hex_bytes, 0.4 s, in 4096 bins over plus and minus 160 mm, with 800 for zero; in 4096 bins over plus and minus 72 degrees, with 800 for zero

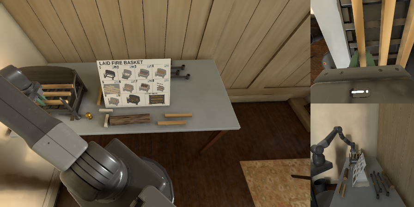R -655 704 478, 0 100 2, -2 -2 100, 19. Base. Camera 810, 0 83 55, 100 0 0

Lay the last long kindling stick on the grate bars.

80D7FF80C8007FC800B7F800800800
